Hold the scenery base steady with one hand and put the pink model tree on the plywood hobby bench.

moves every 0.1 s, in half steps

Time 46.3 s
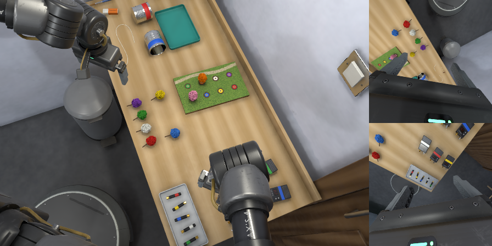C569 R527702282500600500592500460110e524607226 L447695363500600500408500540110e386601348

R500500500500500500460 L500500500500500500460
R499498506502498501460 L504500502496494498460
R497496519504494500460 L512498506493484496460
R496492534506490501463 L521498511488474494460
R495488545509486500500 L527498514484468492460
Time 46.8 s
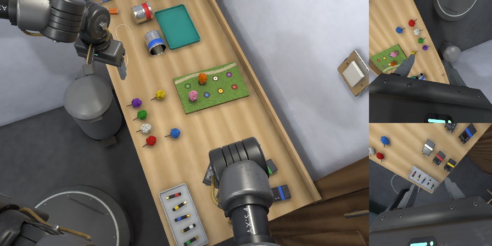C569 R527701287499600503594502465062e524606228 L450694364503600494404505527069e386604350

R495486549511484501500 L528496516481466493460
R493486553513484502500 L528496515481466493460
R493486553513484502500 L529496513482466491460
R495486554513484502500 L531496514482464491467
R495486554513482500500 L530494516482464491500
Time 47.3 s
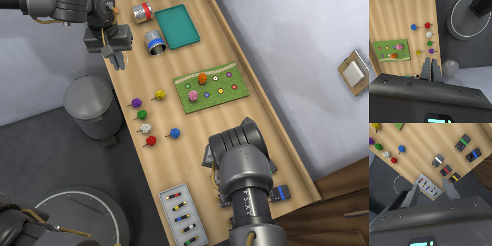C569 R526698300497599513598506479058e524604233 L458693368514597481401513495000e386612356

R492486554515482501500 L529496517484466492500
R492486554514482503500 L529496517484466492500
R493486553513484502500 L531496514482466491500
R495486554513484502500 L532494516482464491500
R495486554513484502500 L531494518482464491500
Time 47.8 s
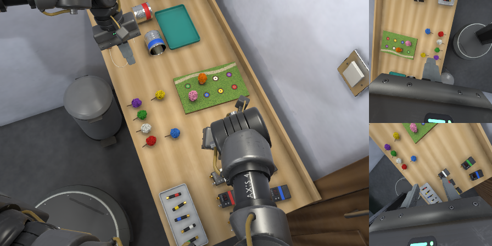C569 R524694314492597524600509495058e524603239 L466692372528592473409517463000e386620359

R492484554513482500500 L531494518482464491500
R493486553513482500500 L531496518482464491500
R493484553513482502500 L531494518482464491500
R493486553513484502500 L531494518482466491500
R492486554514484503500 L531496518482466491500
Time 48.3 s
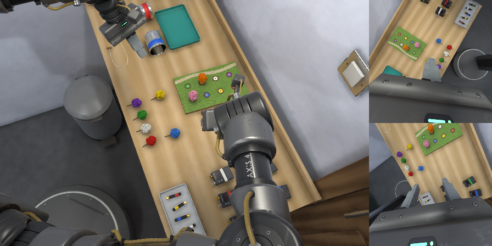C569 R522691328487594533599509512058e524602246 L474691377544585470426515434000e386627361

R492486554515482501500 L533496519484464492500
R493484553513482500500 L531494518482464491500
R493484553513484502500 L531492518482464491500
R493484553513484502500 L529494522482464491500
R493486553513482502500 L532494521482464491500
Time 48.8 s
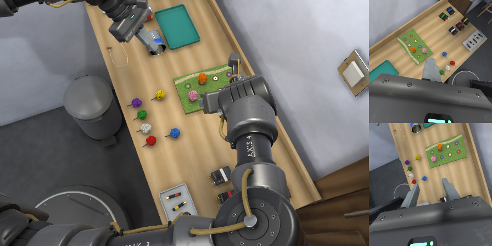C569 R521687340481590540596509526058e524602253 L481690381558577473449508414000e386633363

R493486553513482502500 L532494521484466492500
R493484553515484501500 L532494521484466492500
R493484553515484501500 L532494521482464491500
R491484552513484502500 L529494522482464491500
R492484554513482502500 L529494522482464491500
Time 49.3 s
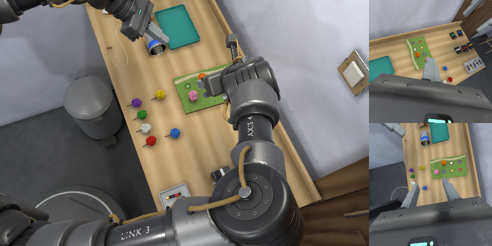C569 R519683355472584546590506543058e523604261 L490688387571568483481495402000e387638363

R492484554513482502500 L528494524482464491500
R492486550513484502500 L529496522482464491500
R493486548513484500500 L531494523484464492500
R492486546513486500500 L529494522484466492500
R493488539511488501500 L527494521484466492500e513512489
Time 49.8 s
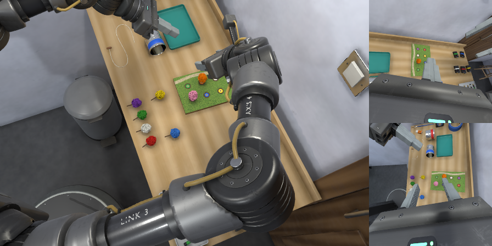C569 R517680368465579551583501556058e522606270 L498687393579561496511480403000e389642361

R495490531508490502500 L524496519486470493500e510508489
R495492522506492501500 L518496514488478494500e510506489
R498496513 L511498510493486496500e505502494
hold
hold
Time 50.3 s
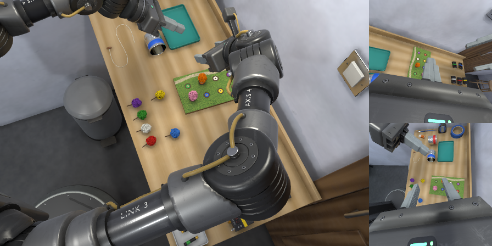C569 R517678372462577552580500560058e521607274 L501686395581558504524472407000e391643359

R498500499500500500500
hold
hold
R500504500e500506500 L500504500e500506500
R500512500e500514500 L500512500e500514500
R500522500e500524500 L500522500e500524500
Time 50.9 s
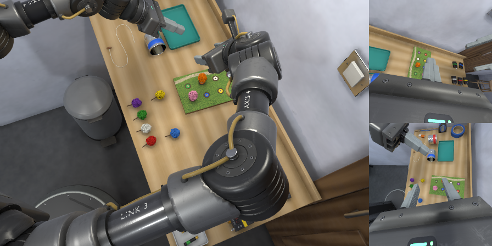C569 R517680372462577552580500560058e521609274 L501688395581558504524472407000e391644359

R500532500e500532500 L500532500e500532500
R500540500e500540500 L500540500e500542500
R500548500e502548501 L500548500e500548500
R500556500e502552501 L498556499e500554500
R500556500e502550501 L498556499e500552500
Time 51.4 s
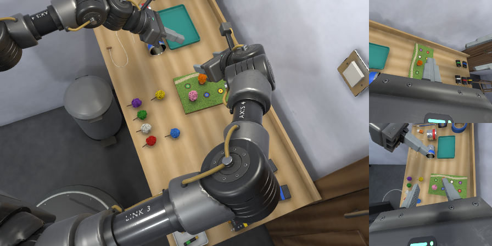C569 R517691372462577552580500560058e521619274 L501699395581558504524472407000e391655359

R498552499e502548501 L500552500e500550500
R498544499e500546500 L499544502e500544500
R498542499e500544500 L498542499e500544500
R500540500e500542500 L498540499e500542500
R500540500e500542500 L500538500e500540500
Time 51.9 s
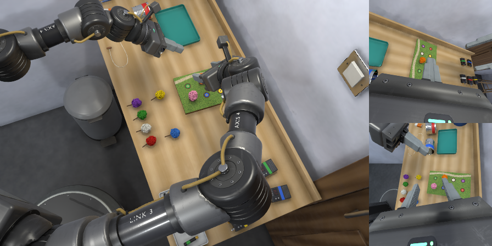C569 R517704372462577552580500560058e522631274 L501712395581558504524472407000e391667359

R500542500e500544500 L500540500e500542500
R498546499e500544500 L500546500e500546500
R498544499e500544500 L500546500e500546500
R499544502e500544500 L500544500e500544500
R499542502e500544500 L498542499e500544500
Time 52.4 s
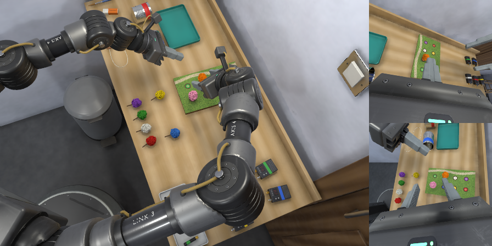C569 R517716372462577552580500560058e522642274 L501723395581558504524472407000e391678359

R500544500e500544500 L498544499e500546500
R500542500e501544498 L500542500e500544500
R498542499e500544500 L500542500e500542500
R498544499e500544500 L500544500e500544500
R500544500e500544500 L500544500e500544500
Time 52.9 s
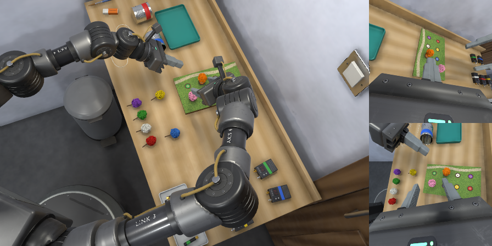C569 R517727372462577552580500560058e522654274 L501735395581558504524472407000e391690359

R500544500e500544500 L500544500e500546500
R500544500e500546500 L500544500e500546500
R498546499e500546500 L498546499e500548500
R500544500e500546500 L498544499e500546500
R500546500e500546500 L500546500e500546500
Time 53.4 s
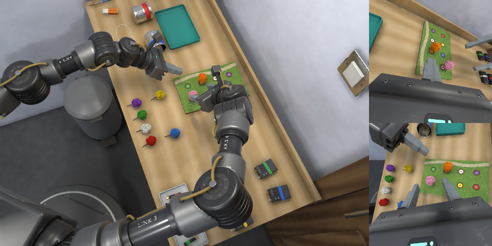C569 R517738372462577552580500560058e522665274 L501746395581558504524472407000e391701359

R500542500e500546500 L499542502e500544500
R498536499e499542497 L500536500e500540500
R500526500e499532497 L498528499e500532500
R498518499e498520499 L498518499e500522500
Le501510498
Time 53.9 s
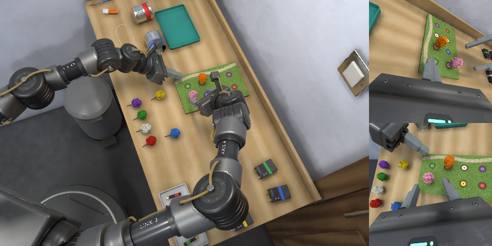C569 R517746372462577552580500560058e521674274 L501754395581558504524472407000e391710359

hold
hold
hold
hold
L498508499
R500500500 L498518495
